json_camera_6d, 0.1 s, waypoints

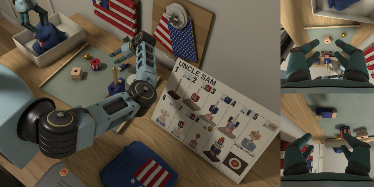R -92 -190 1185, -51 8 86, -67 59 -45, 76, tips 19 -46 131, 19 46 131, -19 46 131, -19 -46 131. L -446 -296 1105, 31 74 60, 58 -65 49, 38, tips 19 27 131, 19 -27 131, -19 -28 131, -19 28 131. Base. Camera 935, -1 -61 -80
{"right": {"position": [-0.092, -0.190, 1.185], "rotation": [0.545, 0.801, 0.248, -0.668, 0.593, -0.449], "gripper": 0.076, "thumb": [0.019, -0.046, 0.131], "index": [0.019, 0.046, 0.131], "middle": [-0.019, 0.046, 0.131], "ring": [-0.019, -0.046, 0.131]}, "left": {"position": [-0.446, -0.296, 1.105], "rotation": [-0.751, -0.198, 0.630, 0.583, -0.648, 0.491], "gripper": 0.038, "thumb": [0.019, 0.027, 0.131], "index": [0.019, -0.027, 0.131], "middle": [-0.019, -0.028, 0.131], "ring": [-0.019, 0.028, 0.131]}, "base": [0.000, 0.000, 0.000]}

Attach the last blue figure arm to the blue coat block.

{"right": {"position": [-0.092, -0.190, 1.195], "rotation": [0.509, 0.823, 0.252, -0.708, 0.567, -0.422], "gripper": 0.077, "thumb": [0.019, -0.047, 0.131], "index": [0.019, 0.046, 0.131], "middle": [-0.019, 0.046, 0.131], "ring": [-0.019, -0.047, 0.131]}, "left": {"position": [-0.446, -0.296, 1.105], "rotation": [-0.756, -0.193, 0.625, 0.574, -0.654, 0.493], "gripper": 0.039, "thumb": [0.019, 0.028, 0.131], "index": [0.019, -0.028, 0.132], "middle": [-0.019, -0.027, 0.131], "ring": [-0.019, 0.027, 0.131]}, "base": [0.000, 0.000, 0.000]}
